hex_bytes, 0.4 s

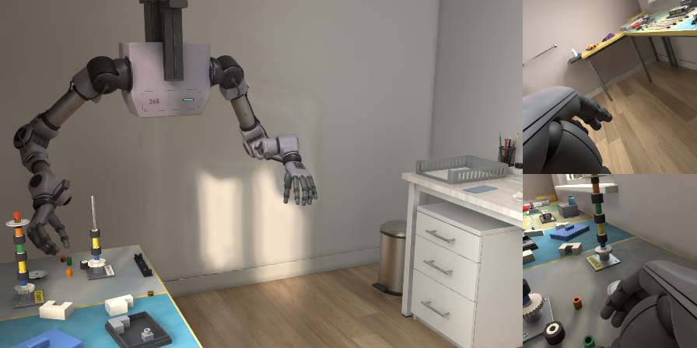R -570 567 1551, 59 77 -24, -37 0 -93, 30, tips 15 24 124, 22 69 125, 5 69 125, -11 40 66, -27 38 59. L 105 518 1853, -7 96 -26, -38 22 90, 96, tips 15 12 123, 26 -105 124, 5 -106 125, -16 -106 122, -40 -102 103. Base. Camera 1379, 0 22 97, 100 0 0

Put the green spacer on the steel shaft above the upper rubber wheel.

7FC7FB8DA800800800C0680E8437F38007F28008007E47F38018007E88028017E8800800800800800800000800800800800800800800800800800800800800800800800800800
